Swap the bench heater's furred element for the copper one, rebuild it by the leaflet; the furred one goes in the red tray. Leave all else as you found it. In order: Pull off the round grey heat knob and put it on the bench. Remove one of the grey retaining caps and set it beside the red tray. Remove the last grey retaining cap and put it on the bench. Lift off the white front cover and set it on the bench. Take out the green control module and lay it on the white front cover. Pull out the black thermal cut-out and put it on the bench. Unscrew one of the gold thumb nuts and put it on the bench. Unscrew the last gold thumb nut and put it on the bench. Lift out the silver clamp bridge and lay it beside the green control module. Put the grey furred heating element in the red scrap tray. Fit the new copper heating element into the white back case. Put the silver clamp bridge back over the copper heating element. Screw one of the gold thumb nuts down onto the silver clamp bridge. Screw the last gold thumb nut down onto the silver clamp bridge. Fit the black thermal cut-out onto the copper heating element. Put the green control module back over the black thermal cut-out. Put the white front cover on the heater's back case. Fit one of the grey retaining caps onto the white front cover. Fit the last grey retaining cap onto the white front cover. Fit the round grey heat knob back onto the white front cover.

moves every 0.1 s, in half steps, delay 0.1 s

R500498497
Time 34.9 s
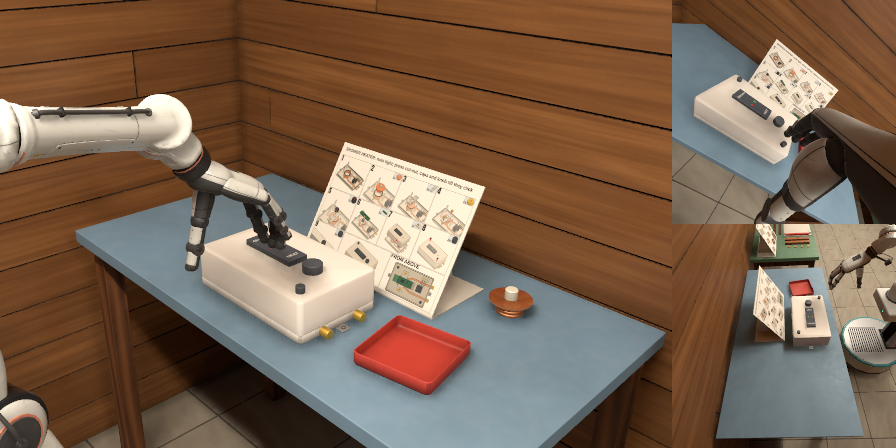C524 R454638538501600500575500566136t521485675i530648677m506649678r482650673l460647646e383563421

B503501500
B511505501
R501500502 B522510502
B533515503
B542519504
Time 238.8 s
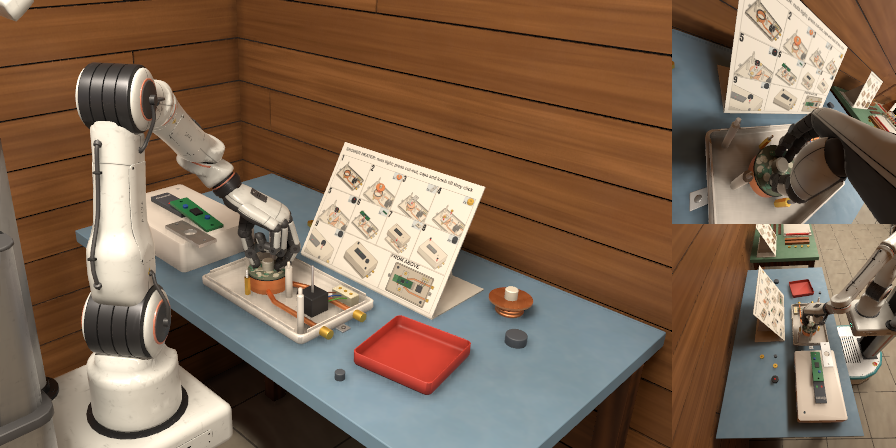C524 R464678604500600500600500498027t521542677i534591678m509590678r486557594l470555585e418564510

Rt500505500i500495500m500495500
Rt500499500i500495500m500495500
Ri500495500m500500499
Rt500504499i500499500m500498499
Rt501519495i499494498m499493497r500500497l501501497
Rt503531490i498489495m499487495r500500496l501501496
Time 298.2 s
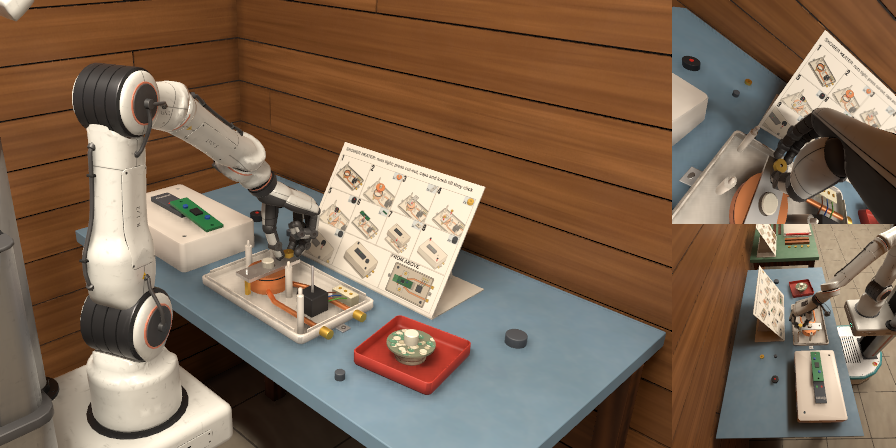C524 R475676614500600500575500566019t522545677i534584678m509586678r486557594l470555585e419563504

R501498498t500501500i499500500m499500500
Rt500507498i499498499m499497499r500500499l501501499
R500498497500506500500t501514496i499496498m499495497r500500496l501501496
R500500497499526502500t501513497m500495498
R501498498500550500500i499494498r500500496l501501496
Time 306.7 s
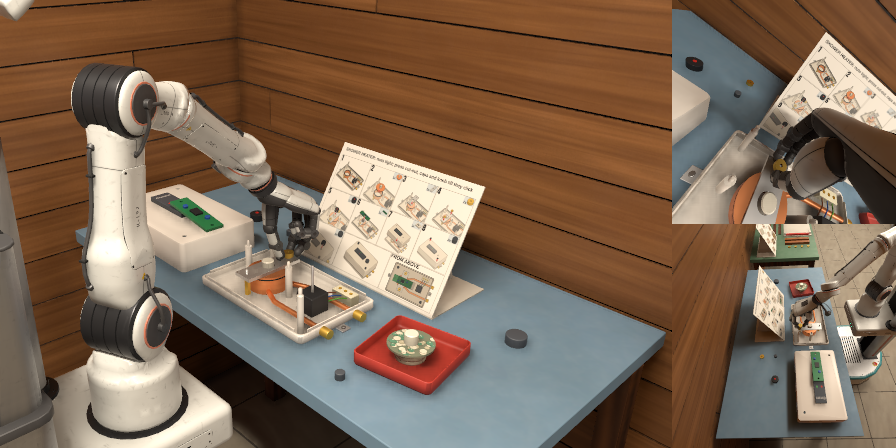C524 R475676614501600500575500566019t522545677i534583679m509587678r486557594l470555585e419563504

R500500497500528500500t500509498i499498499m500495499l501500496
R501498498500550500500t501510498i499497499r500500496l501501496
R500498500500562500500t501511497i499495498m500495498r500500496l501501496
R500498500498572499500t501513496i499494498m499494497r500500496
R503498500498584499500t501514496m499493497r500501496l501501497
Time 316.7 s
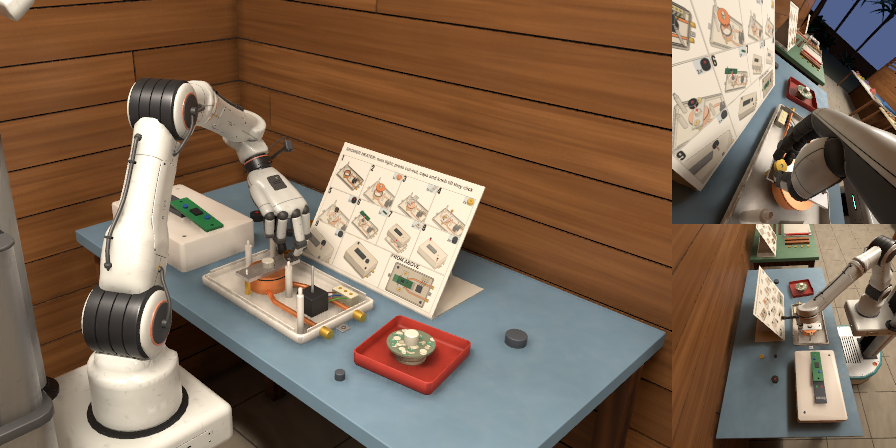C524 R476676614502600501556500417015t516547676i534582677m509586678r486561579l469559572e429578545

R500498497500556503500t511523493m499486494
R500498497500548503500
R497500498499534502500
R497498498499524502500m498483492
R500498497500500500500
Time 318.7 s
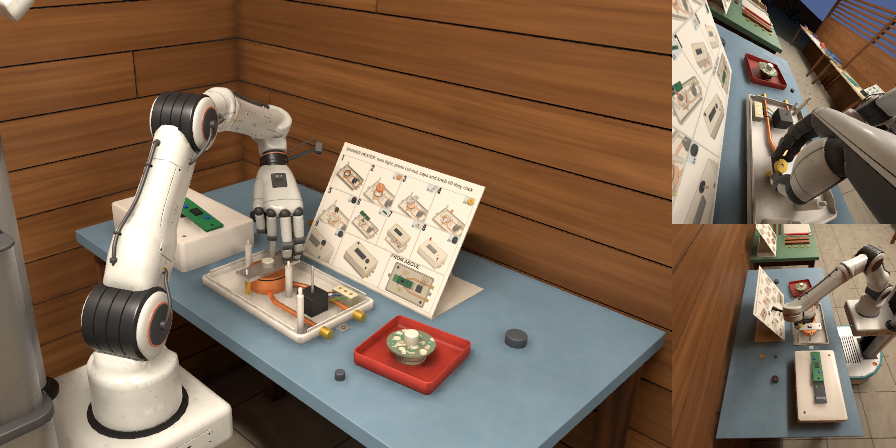C524 R476676614501600500518500402033t521540676i534593678m509595678r486558586l469557577e434584551

Rm500499500r500500503l501499506
R500496497
Rr500500503
R500494497r500500503
R500486497500494500500r500500503l500500501
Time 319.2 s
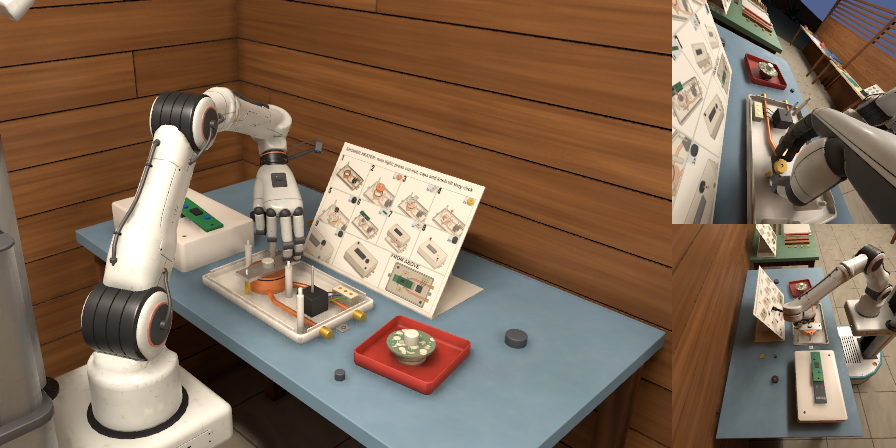C524 R476676615501600500518500402034t521539676i534594678m509594678r486557590l470556584e434584551

R500476497500486500500r500500503
R500472497502472501500
R501472496500454503500
R501462498500460500500
R500448503500482500500
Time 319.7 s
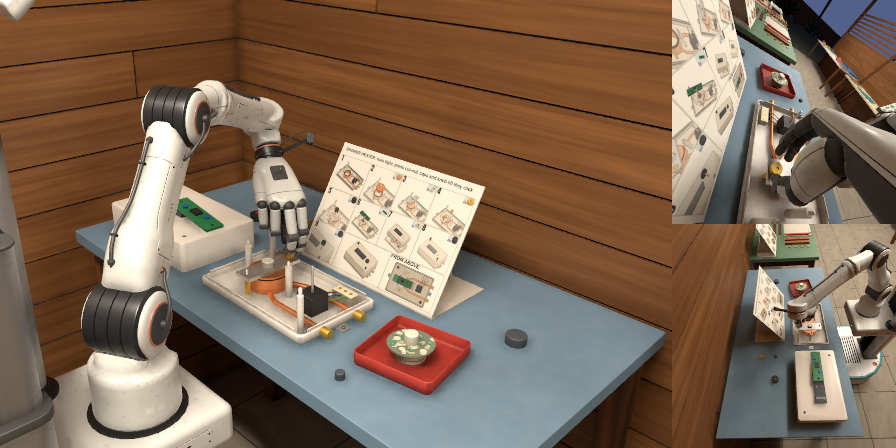C524 R476670614500600500543500410034t521539676i534594678m509594678r486557594l469556585e430578545

R502436517500490500500
R506430535500486500500
R508436549500468500500
R510456553500446500500
R510462566501432498500
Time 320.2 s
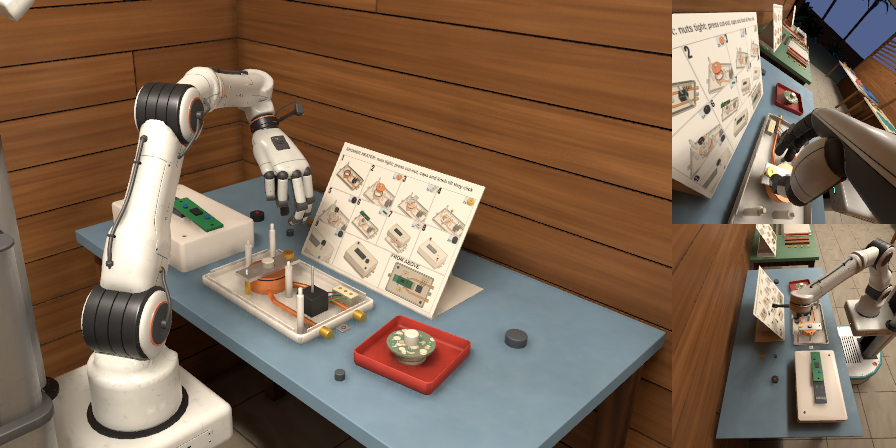C524 R477653623499600500562500422034t521539676i534594678m509594678r486557594l469556585e428579546

R514462581503426500500
R515460589503426500500
R514460591504426498500
R514460588506426499500
R514464584506428499500
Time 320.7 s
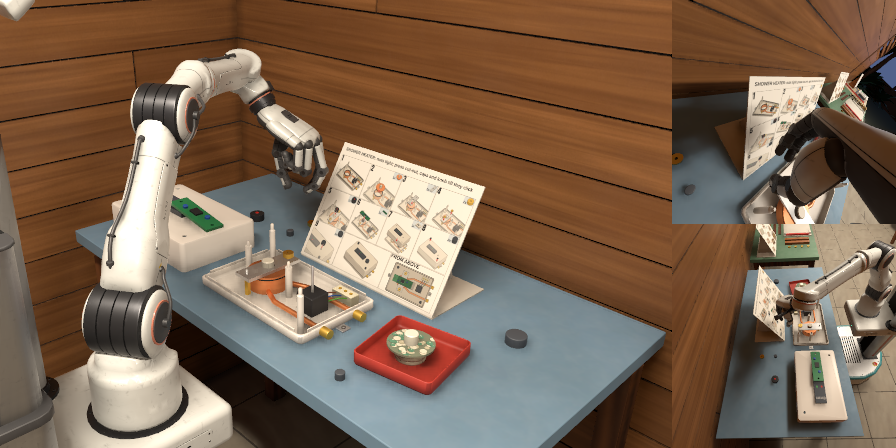C524 R481643646499600498598500480034t521539676i534594678m509594678r486557594l469556585e427580548

R514466581507432500500
R513468582507434500500
R515474586507434500500
R516484588507432500500
R514518578507440500500
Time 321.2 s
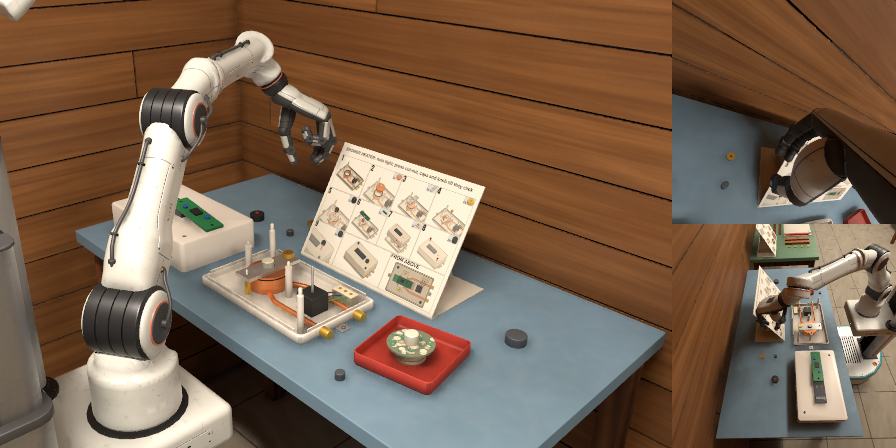C524 R484636669500600497590502543034t521539676i534594678m509594678r486557594l469556585e432585553

R512564560507456500500
R509602542507468500500
R507618530507476500500
R505618524507480500500
R504610521506482502500
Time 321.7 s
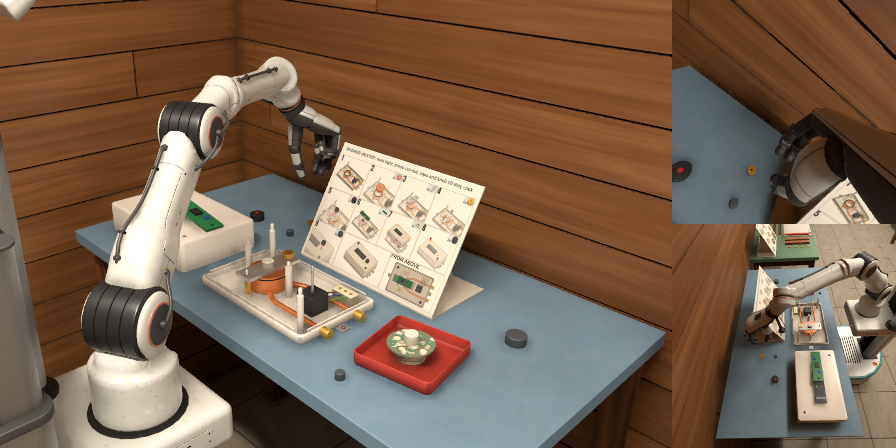C524 R487658683500600498568501573034t521539676i534594678m509594678r486557594l469556585e436591558

R504600515504484501500
R504582511504488501500
R502564507504494501500
R502548504
R500530500
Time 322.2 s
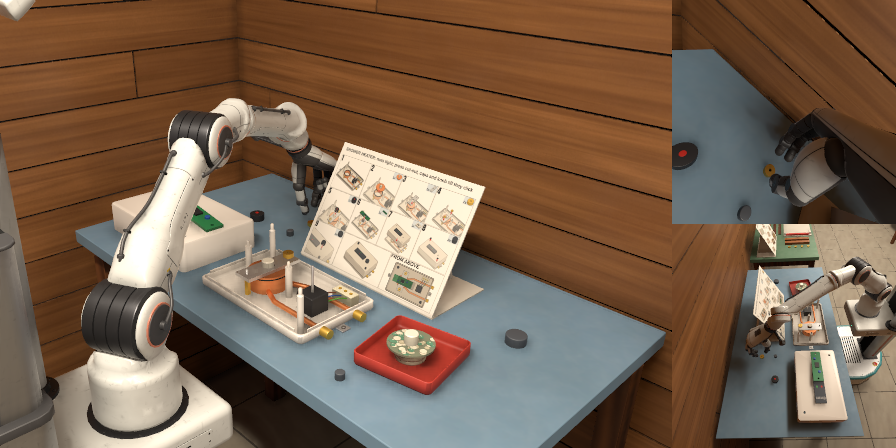C524 R487681688500600499559500581034t521539676i534594678m509594678r486557594l469556585e439596562

hold
hold
R500498497500500500500
hold
hold
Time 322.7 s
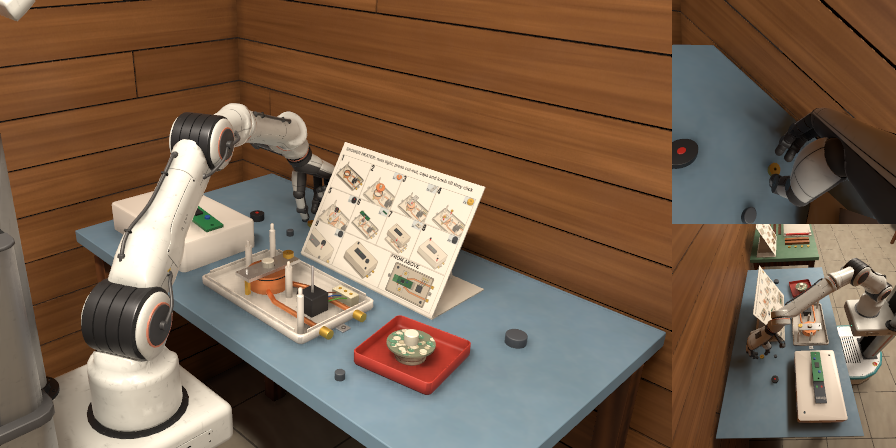C524 R487684688500600500559500580034t521539676i534594678m509594678r486557594l469556585e439597562

R501500496
R499504494
R499506494
R500508497
R500508497
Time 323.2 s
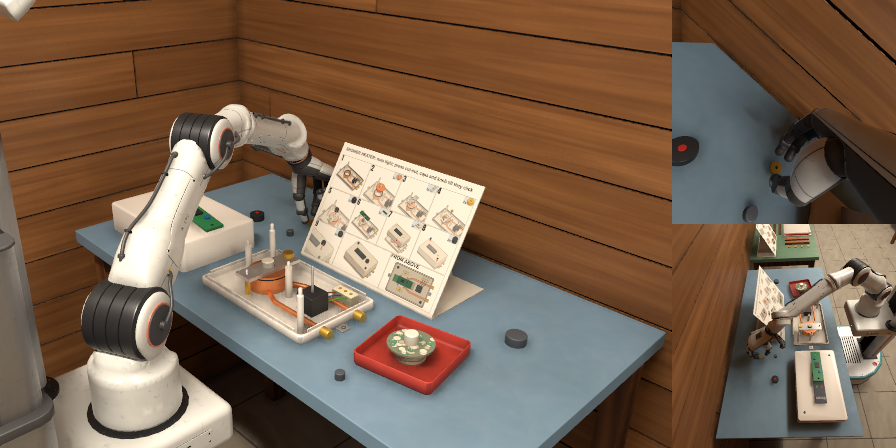C524 R487686687500600500560500580034t521539676i534594678m509594678r486557594l469556585e439597562

R500508497
R500508497
R500508497
R500508497
R500506497
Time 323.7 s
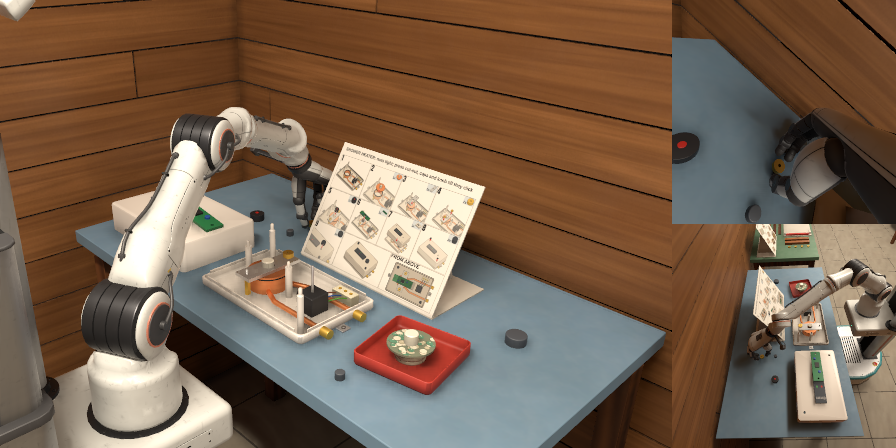C524 R487689687500600500559500580034t521539676i534594678m509594678r486557594l469556585e439597563

R500508497
R501508498
R500498497
hold
hold
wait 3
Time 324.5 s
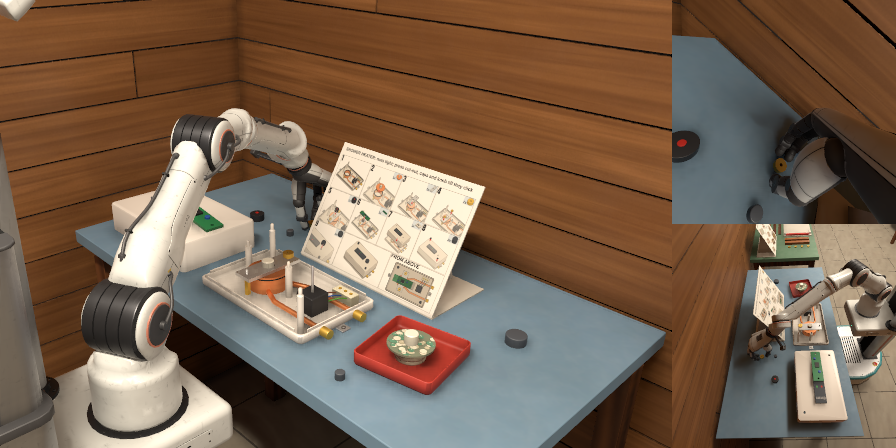C524 R487690687500600500560500580034t521539676i534594678m509594678r486557594l469556585e439598563

Rt500499500
Rt500504500i500496500m500496500
R502498497
Ri500495500m500496500
R500498497t500503500i500495500m500496500
Rt500503500i500495500m500496500
Ri500495500m500496500
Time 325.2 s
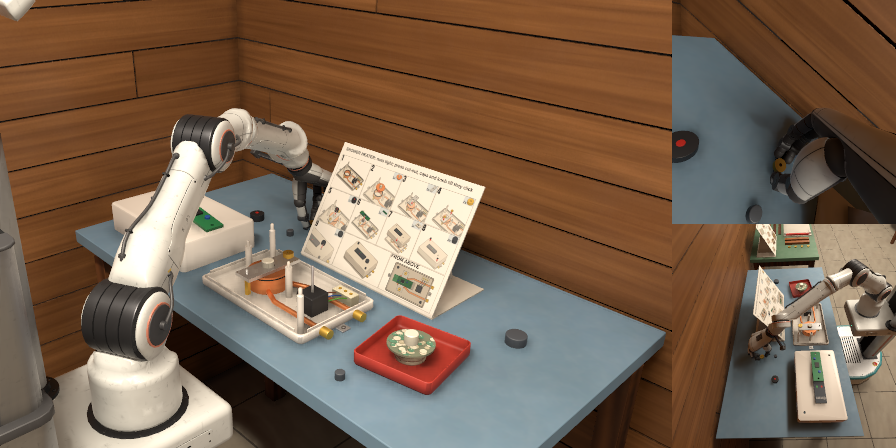C524 R487689688500600500560500580022t521544676i534587678m509588678r486557594l469556585e439598563

Rt500503500i500495500m500496500
Rt500503501i500494500m500496501
Rt500499500i500497499m500495500
Rt500504499i499498499m500499499r500500499l501500499
Rt501511496i498496498m500497497r500500496l501500496
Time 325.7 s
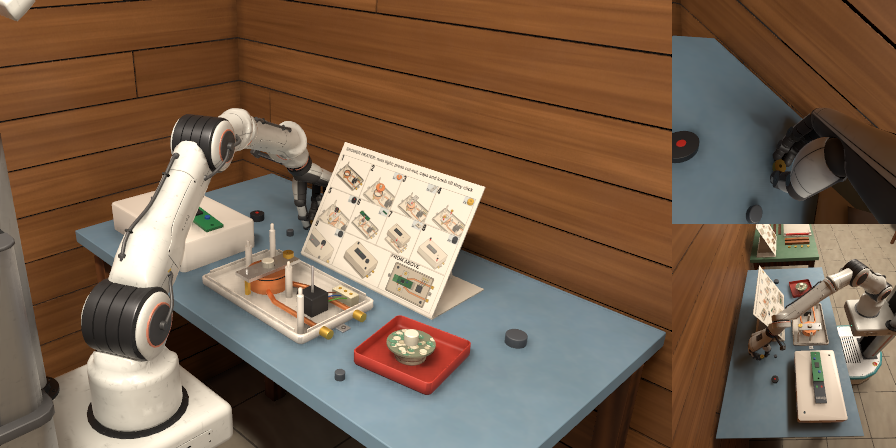C524 R487689687500600500560500580018t521544677i534583678m509583678r486557594l470556585e439598563

Rt502518495i498493498m500495497
Rm500494497r500500496l501501496
Ri499491497m499493497r500500496l501501496
Rr500500496
Rr500501496l500501497
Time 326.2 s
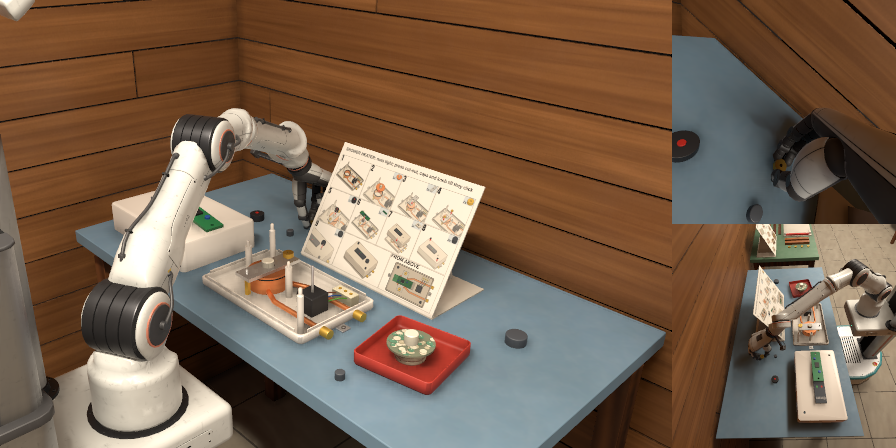C524 R487690687500600500560500580015t522547676i534583678m508584677r486557587l470557578e439598563

Rm500493497r500501496l500501497
hold
Rt501515495r500501496l500501497
hold
hold
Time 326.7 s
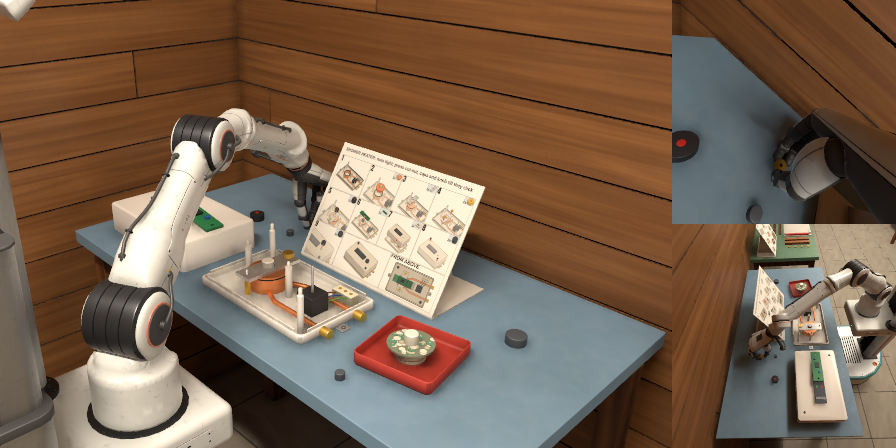C524 R487690687500600500560500580014t521547676i534582678m509584677r486558581l469559574e439598563

Rr499502498l500501498
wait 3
R498492496
R498484496
R501462496
R499442494
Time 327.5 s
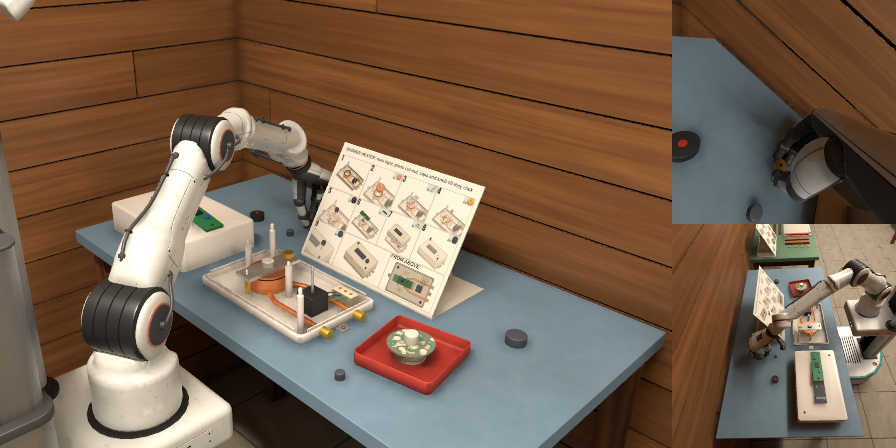C524 R487688687500600500560500580014t521547676i534582678m509584677r486560580l469560572e439596562

R497412488
R495392484
R494380478
R491376473
R487378465
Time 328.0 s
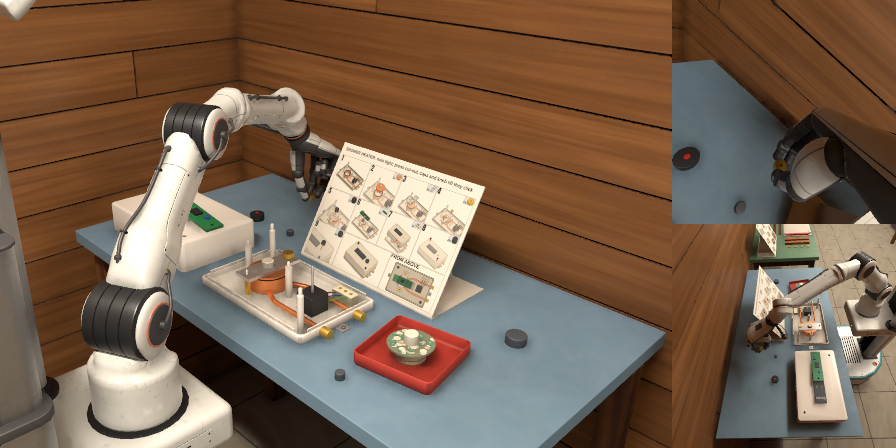C524 R486661683500600501560499580014t521547676i534582678m509584677r486560580l469560572e436587554

R484386455
R477410435497502500500
R471438415
R466476402497504500500
R464508395
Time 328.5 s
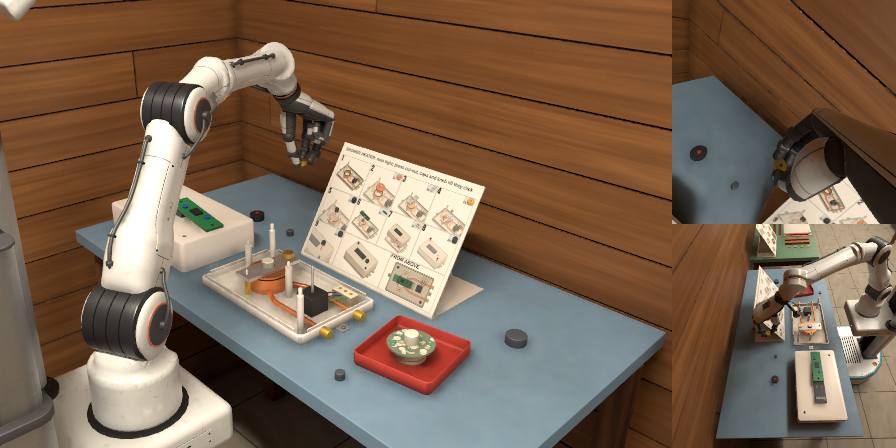C524 R480638667500600501561499579014t521548676i534582678m509584677r486560580l469560572e429573536

R461526390497504500500
R460528384499506502500
R458528383
R460528384496504502500
R458530383494504501500
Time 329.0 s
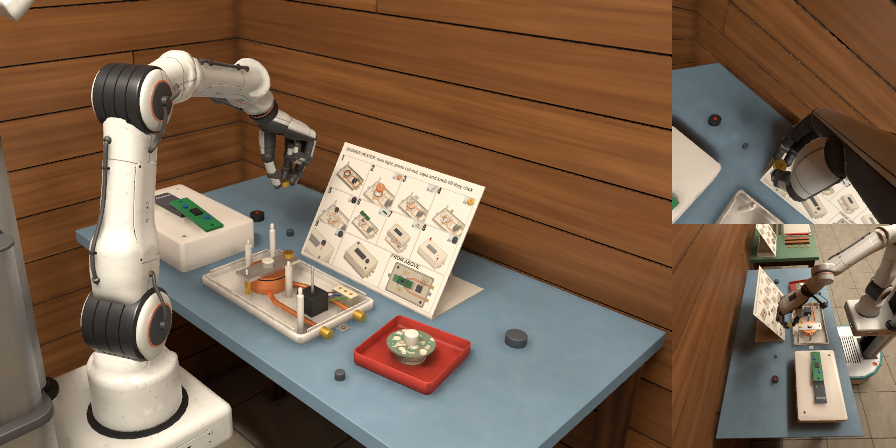C524 R469645637500600502564498577014t521548676i534582678m509584677r486560580l469560572e419563507

R458530383494504501500
R458530380497504500500
R460530384497504500500
R462538391496504502500
R468548406496504502500
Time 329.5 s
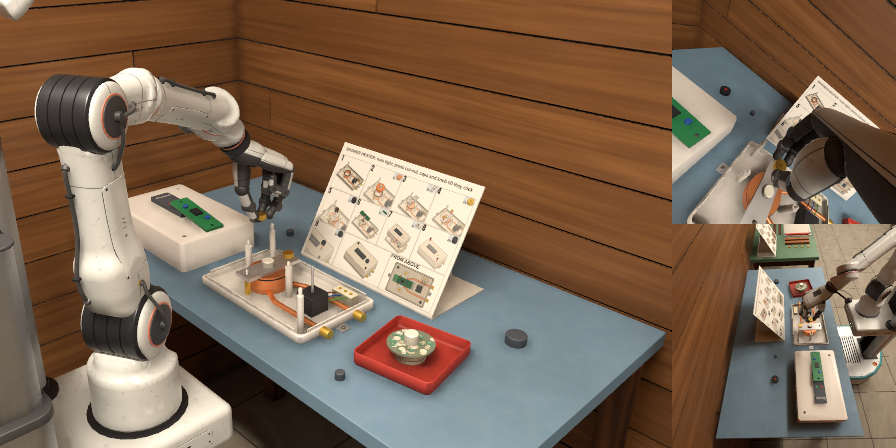C524 R458653606501600502567498574014t521548676i534582678m509584677r486560580l469560572e411565478

R476560432
R486564459
R493558480
R497544490
R500526497
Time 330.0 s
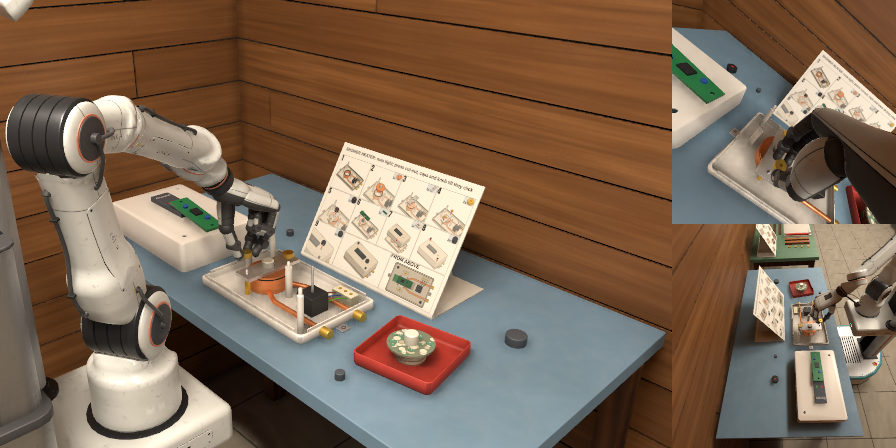C524 R453668593501600501568499573014t521548676i534582678m509584677r486560580l469560572e409566472

hold
hold
hold
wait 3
R503500500
hold
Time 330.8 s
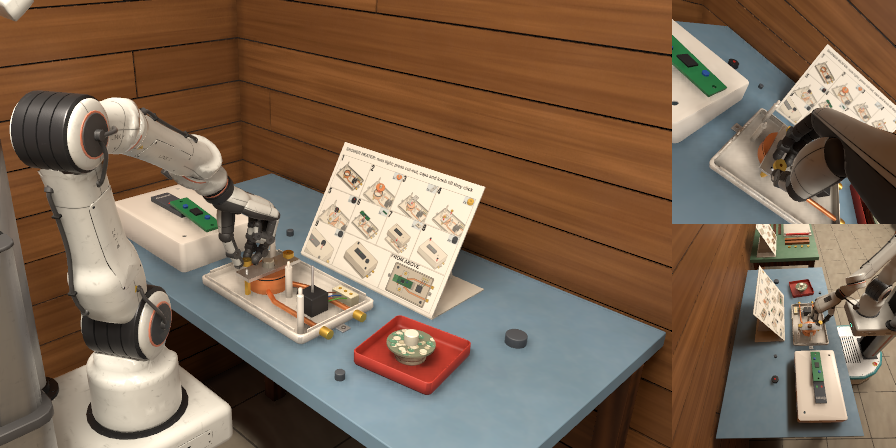C524 R453671593500600500568500573014t521548676i534582678m509584677r486560580l469560572e410566473

hold
hold
R500500500
R499502502499502502500
R499506502
R500508500
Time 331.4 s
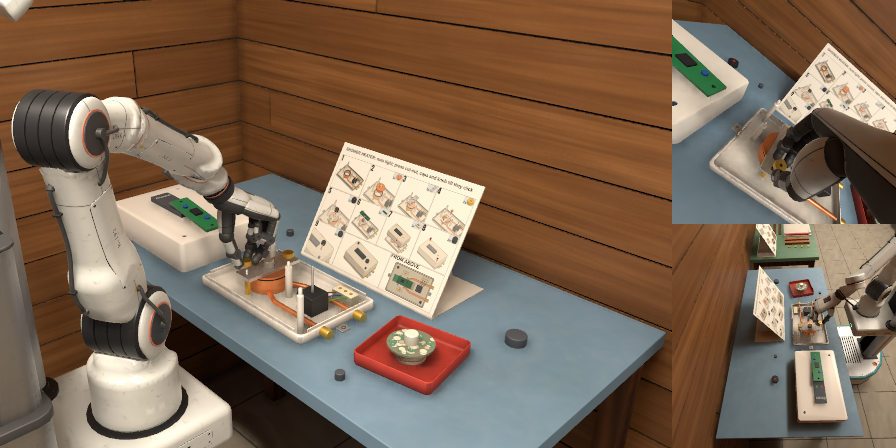C524 R453671593500600500569500573014t521548676i534582678m509584677r486560580l469560572e410565474

R501508498
R501508498
R501508498
R500508500
R498508499
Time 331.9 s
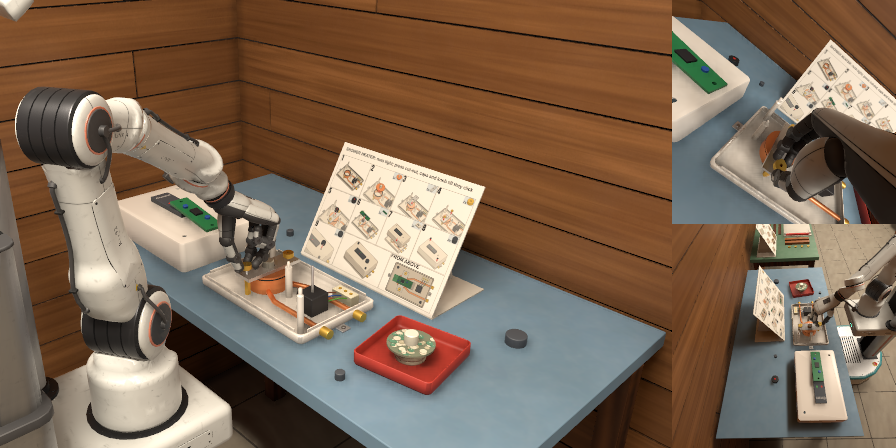C524 R453674593500600500569501573014t521548676i534582678m509584677r486560580l469560572e410565476

R500510497
R501510498
R501508498
R501498498
hold
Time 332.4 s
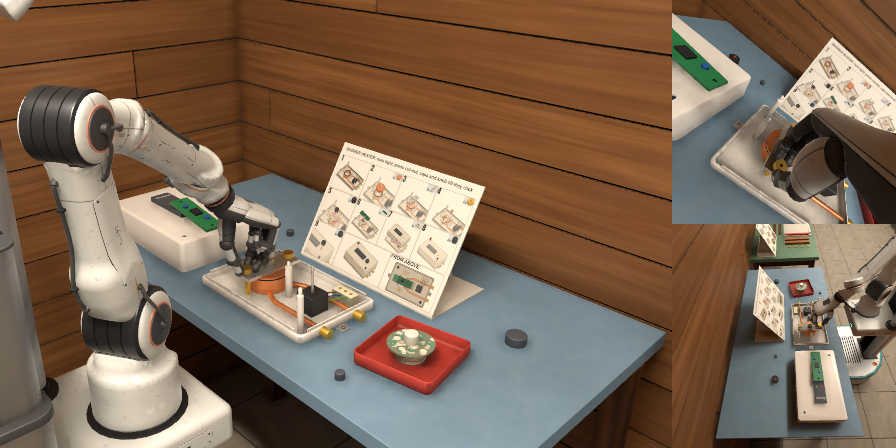C524 R453676593500600500569500573014t521547676i534582678m509584677r486560580l469560572e411565477

hold
R498498499
hold
hold
R500500497500524500500
R501500498500550500500
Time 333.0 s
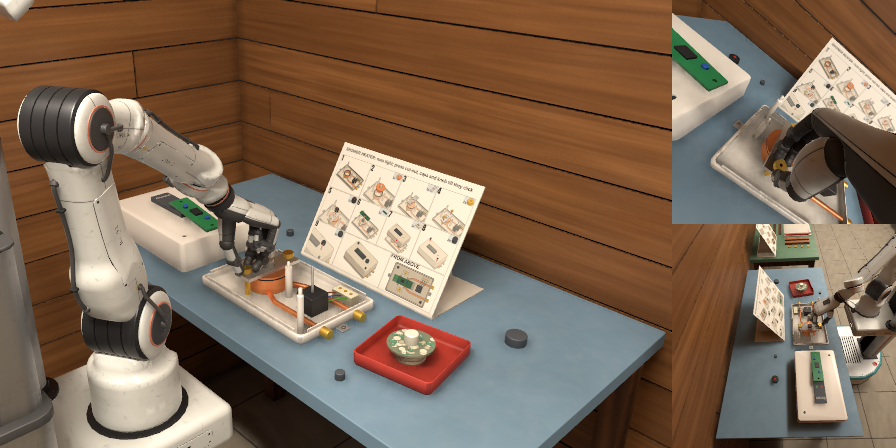C524 R453676593500600500574500568014t521548676i534582678m509584677r486560580l469560572e411565477

R503498500498560499500
R503498500498566499500
R503498500498580499500
R503498500497594500500
R503498500497600500500
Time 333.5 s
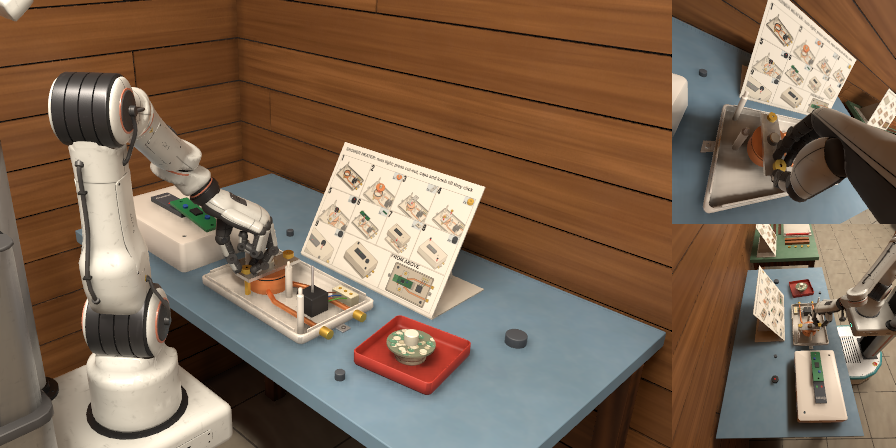C524 R453675593500600501600500503014t521547676i534582678m509583677r486560580l469560572e416562495

R502498501496606499500
R503498500497608500500
R504498501497610500500
R503496500497610500500
R503496500499608502500
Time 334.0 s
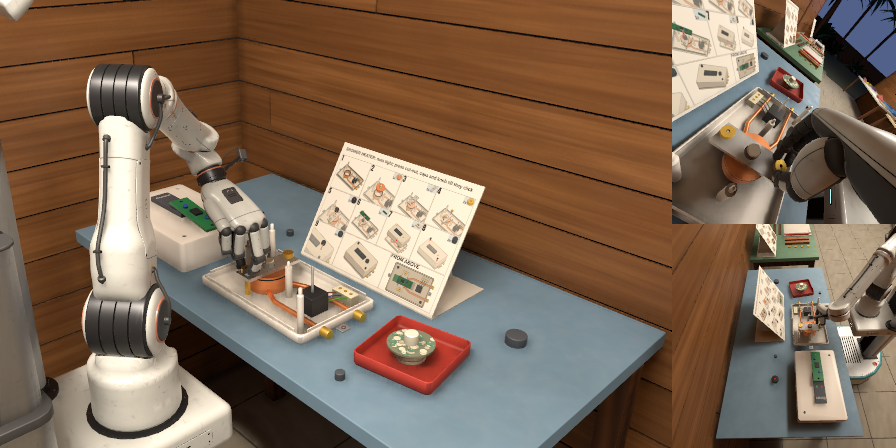C524 R453676594501600500554500416014t520547676i534581678m509583677r486560580l469560572e420568526

R503496500499608502500t503516496r500501500
R503496500499608502500
R503496500500608503500
R503496500502610501500t502511497i498494498m500495498
R503496500502608501500t500503499i499498499m500498499
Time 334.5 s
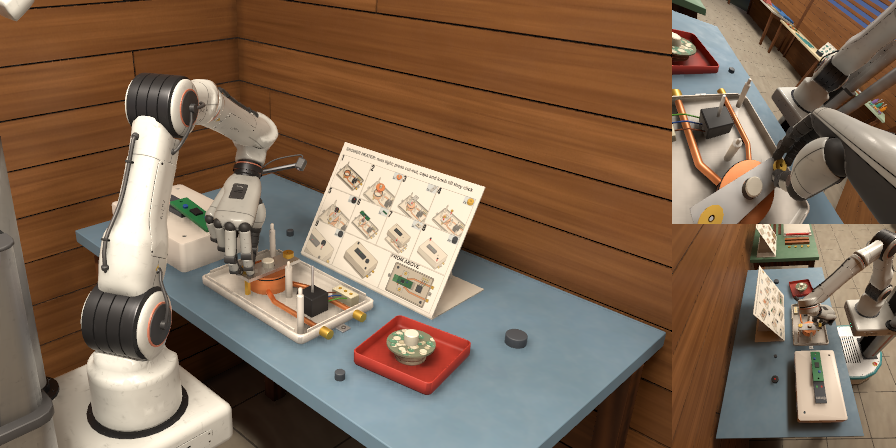C524 R454676594501600499456500410014t521548676i534583678m509584677r486561580l469560572e431573536

R503496500503588502500t500499500i500500499m500500499
R501494498503506502500t500498500i500500499m500501500
R501494498503430502500t500497500i500501500m500501500
R500494500502396501500t500497500i500502500m500501500
R501496498502392501500t500494500i500508500m500506500r500499502l500499502
